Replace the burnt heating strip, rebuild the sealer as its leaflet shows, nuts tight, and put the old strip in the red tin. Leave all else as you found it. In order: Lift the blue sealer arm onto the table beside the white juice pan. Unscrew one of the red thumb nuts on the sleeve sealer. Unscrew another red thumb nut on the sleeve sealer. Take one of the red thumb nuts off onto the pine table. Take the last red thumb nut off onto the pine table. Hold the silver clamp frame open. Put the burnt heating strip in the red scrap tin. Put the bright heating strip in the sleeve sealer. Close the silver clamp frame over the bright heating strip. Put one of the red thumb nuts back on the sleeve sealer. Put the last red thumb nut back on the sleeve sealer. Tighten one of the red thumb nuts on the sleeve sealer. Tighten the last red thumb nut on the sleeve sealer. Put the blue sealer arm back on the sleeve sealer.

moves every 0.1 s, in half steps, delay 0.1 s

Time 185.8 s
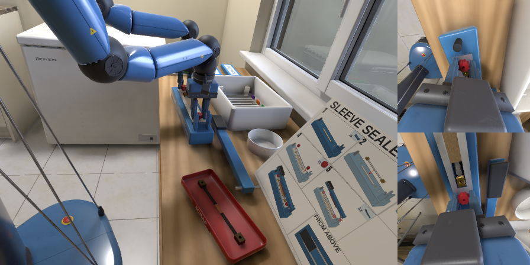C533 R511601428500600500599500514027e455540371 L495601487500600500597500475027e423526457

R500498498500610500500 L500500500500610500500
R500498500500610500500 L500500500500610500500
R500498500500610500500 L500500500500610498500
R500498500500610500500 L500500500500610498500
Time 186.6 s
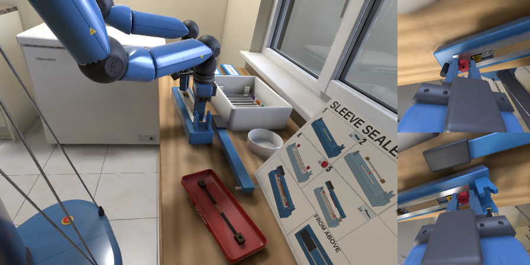C533 R511601428500600500503500400027e455540371 L496601487500600500465500406027e424526457

R500498500500610500500 L500500500500610500500
R500498500500610500500 L500500500500610500500
R500498500500610500500 L500500500500610500500
R500498498500610500500 L500500500500610500500
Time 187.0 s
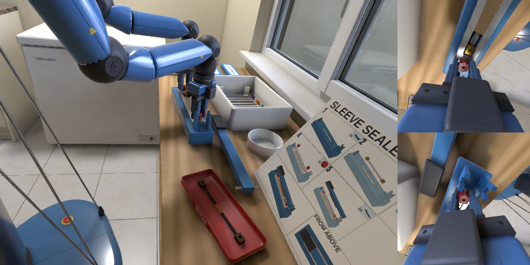C533 R511601428500600500428500431027e455540371 L495601487500600500407500463027e424526457

R500498498500610500500 L500500500500610500500
R500498498500610500500 L500500500500610500500
R500498500500610500500 L500500500500610500500
R500498500500602500500 L500500500500604500500
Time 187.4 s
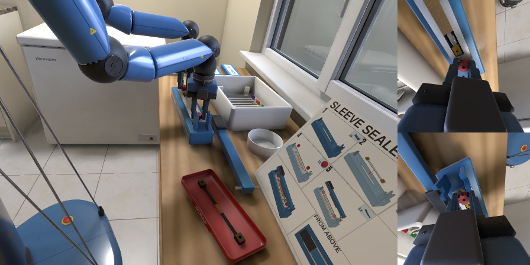C533 R511601428500600500400500507027e455540371 L495601487500600500410500544027e424526457

R500498500500564500500 L500500500500564500500
R500498500500524500500 L500500500500522500500
hold
hold
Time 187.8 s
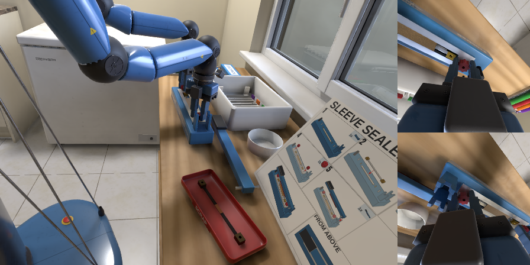C533 R511601428500600500416500554027e455540371 L495601487500600500442500582027e423526457

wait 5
R500496500500498500510 L500500500500500500510
R500496500500498500506 L500500500500500500506
hold
hold
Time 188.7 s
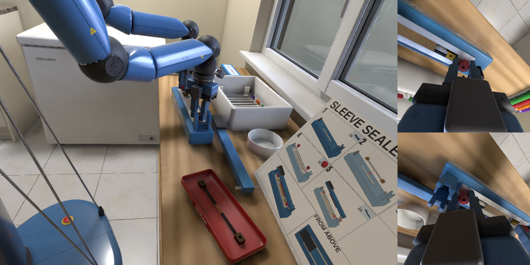C533 R511601428500600500415500553027e455540371 L496601487500600500442500582034e423526457

hold
hold
R500500500500476500500 L500498500500476500500
R500500500500432500500 L500498500500430500500
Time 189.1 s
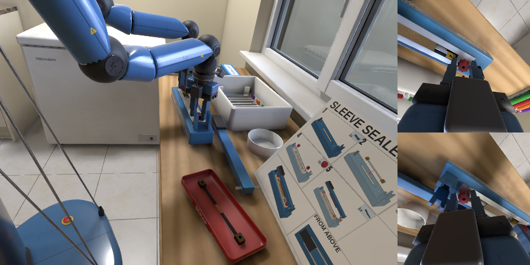C533 R511601428500600500415500553033e455540372 L496601487500600500442500582033e424526457

R500500500500400500500 L500500500500400500500
R498500500500392500500 L498500500500392500500
R498500500500390500500 L498498500500390500500
R500500500500390500500 L500498500500390500500
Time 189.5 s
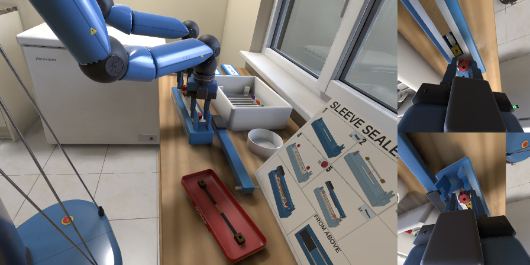C533 R511601428500600500400500491033e455540371 L496601487500600500404500530033e424526457

R500500498500390500500 L500500500500390500500
R500500498500390500500 L500500500500390500500
R500500500500390500500 L500500500500390500500
R500498500500390500500 L500498500500390500500
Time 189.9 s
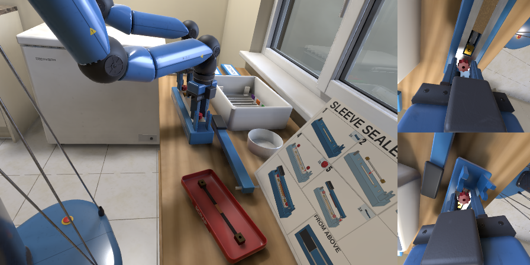C533 R511601428500600500440500420033e455540371 L495601487500600500414500449033e423526457

R498498500500390500500 L498498500500390500500
R498500500500390500500 L498500500500390500500
R500500500500390500500 L500500500500390500500
R500500500498390500500 L500498500500390500500
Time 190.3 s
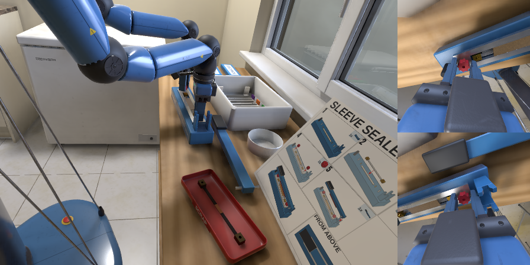C533 R511601428500600500520500402033e455540371 L495601487500600500481500402033e423526457

R500500500498390500500 L500500498500390500500
R500498500500390500500 L500500498500390500500
R500498500500390500500 L500498500500390500500
R498500500500390500500 L500498500500390500500
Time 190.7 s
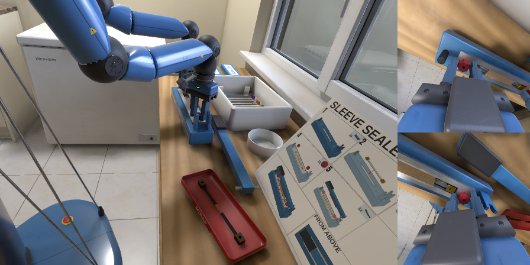C533 R511601428500600500586500449033e455540371 L496601487500600500560500420033e423526457

R498500500500390500500 L500500500500390500500
R500500500500390500500 L500500500500390500500
R500498500500392500500 L498500500500392500500
R500498500500390500500 L498498500500390500500
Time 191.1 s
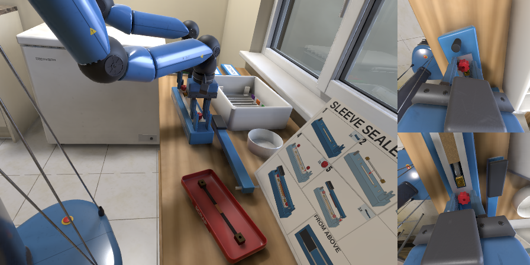C533 R511601428500600500596500530033e455540371 L496601487500600500600500491033e424525457

R500500500500390500500 L500500500500390498500
R500500500500390500500 L500500500500390498500
R500498500500416498500 L500500500500416500500
R500498498500460498500 L500498500500460500500
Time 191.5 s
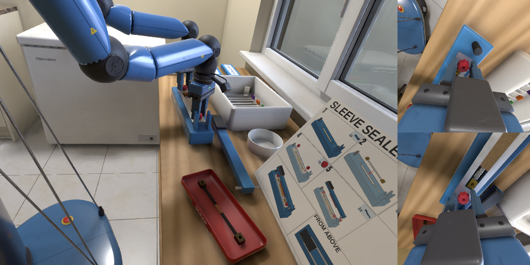C533 R511601428500600500542500591033e455540372 L495601487500600500574500568033e423526457

R499500498500490500500 L500498500500490500500
hold
R500500500500500500467 L500500500500500500467
hold
hold
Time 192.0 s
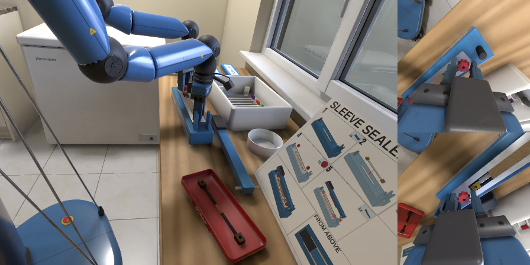C533 R511601428500600500525500597033e455540371 L495601487500600500560500580033e423526457

hold
hold
hold
R500500500500526500500 L500498500500526500500
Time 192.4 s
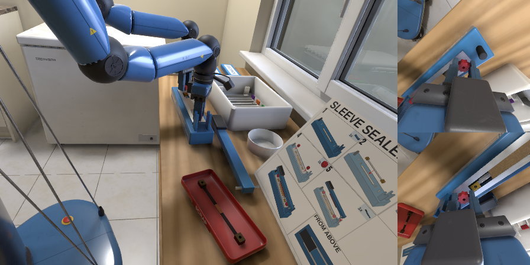C533 R511601428500600500525500597026e455540371 L495601487500600500560500580027e424526457

R500500500500570500500 L500498500500570500500
R500500500500600500500 L500498500500600500500
R500500500500608500500 L500498500500608500500
R500500500500610500500 L500498500500610500500
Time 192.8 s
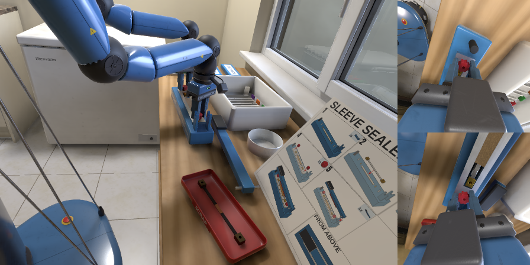C533 R511601428500600500572500569026e455540371 L495601487500600500593500536027e424526457

R500500502500610500500 L500498500500610500500
R500500502500610500500 L500498500500610500500
R500500502500610500500 L500498500500610500500
R500500502500610500500 L500498500500610500500
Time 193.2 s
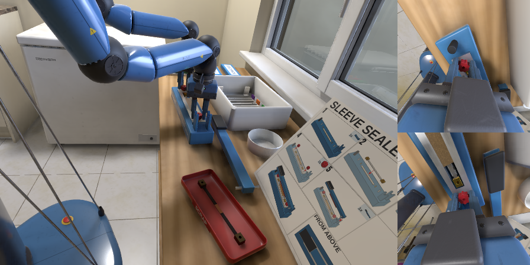C533 R511601428500600500600500493026e455540371 L496601487500600500589500455027e424526457

R502500500500610500500 L500498500500610500500
R502500500500610500500 L500498500500610500500
R502500500500610500500 L500498500500610500500
R502500500500610500500 L500498500500610500500
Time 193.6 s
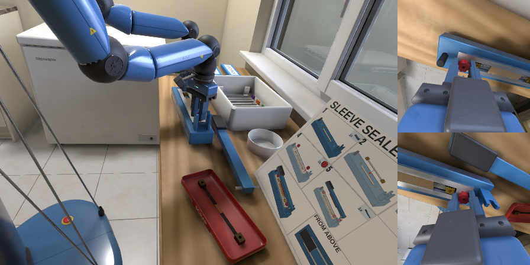C533 R511601428500600500561500421026e455540371 L496601487500600500527500404027e424526457

R502500500500610498500 L500498500500610500500
R502500500500610498500 L500498500500610500500
R502500500500610498500 L500498500500610500500
R502500500500610498500 L500498500500610500500
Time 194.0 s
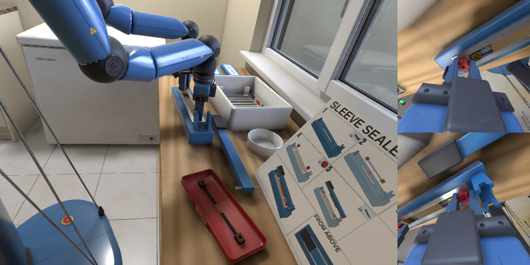C533 R511601428500600500483500402026e455540372 L496601487500600500446500416027e423526457

R502500500500610498500 L500498500500610500500
R502500500500610498500 L500498500500610500500
R502500499500610500500 L500498500500610500500
R502500499500610500500 L500498500500610500500
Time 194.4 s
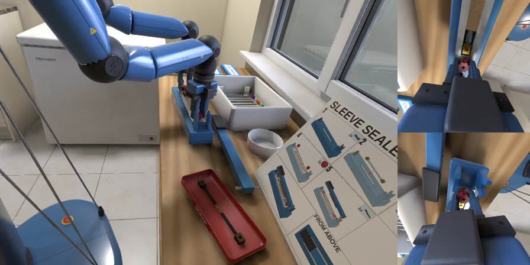C533 R511601428500600500415500447026e455540371 L495601487500600500401500483027e423526457

R500500498500610500500 L500498500500610500500
R500500498500610500500 L500498500500610500500
R500500498500610500500 L500498500500610500500
R500500498500586500500 L500498500500584500500
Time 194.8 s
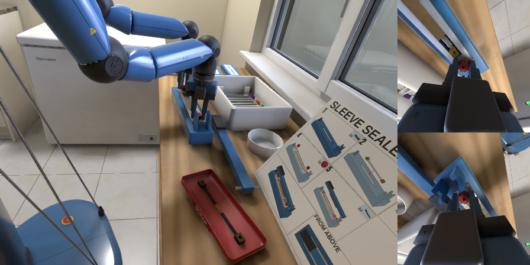C533 R511601428500600500404500527026e455540371 L495601487500600500422500562027e423526457

R500500500500542500500 L500498500500540500500
L500498500500512500500
L500498500500502500500
hold
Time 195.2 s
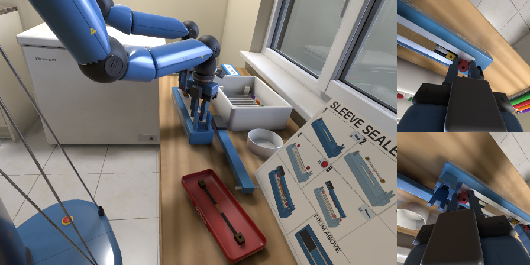C533 R511601428500600500415500553026e455540371 L495601487500600500442500582027e423526457

hold
hold
hold
L500496500
hold
hold
R500502498500500500510 L500496500500500500510
R500502500500500500507 L500496500500500500506
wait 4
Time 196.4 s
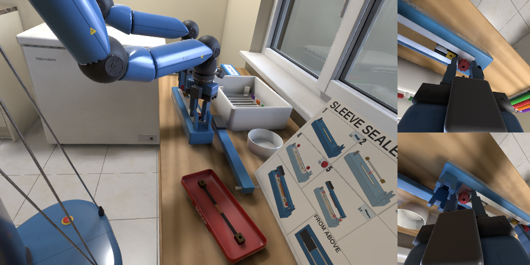C533 R511601428500600500415500553036e455540371 L496601487500600500442500582033e423526457

R498498500500476500500 L498500500500474500500
R498498500500430500500 L498500500500430500500
R500498498500400500500 L498500500500402500500
R500500498500392500500 L500500500500392500500
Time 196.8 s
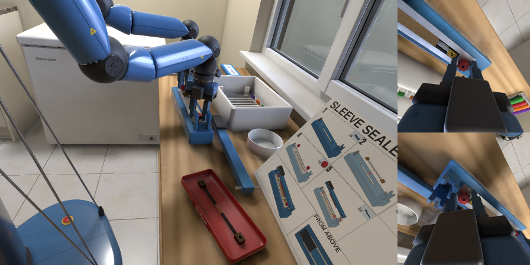C533 R511601428500600500405500531033e455540371 L495601487500600500424500565033e423526457

R500500500500390500500 L500500500500390500500
R500500500500390500500 L500500500500390500500
R500498500500390500500 L500500498500390500500
R498498500500390500500 L500498498500390500500
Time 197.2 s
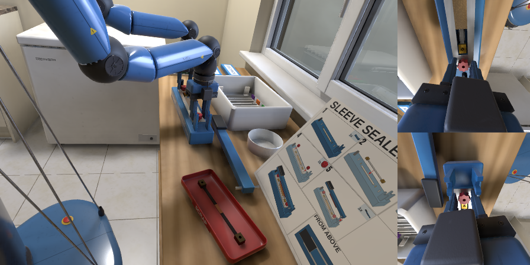C533 R511601428500600500413500451033e455540371 L495601487500600500401500488033e423526457

R498500500500390500500 L500498500500390500500
R500500500500390500500 L498500500500390500500
R500500500500390500500 L498500500500390500500
R500498500500390500500 L500500500500390500500
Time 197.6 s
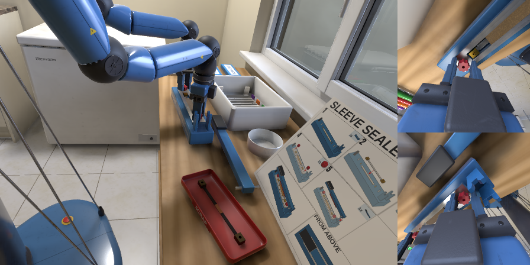C533 R511601428500600500478500402033e455540371 L495601487500600500442500418033e423526457

R500500500500390500500 L500498500500390500500
R500500500500390500500 L500498500498390500500
R500498500500392500500 L500500500498390500500
R500498500500390500500 L500500500500390500500
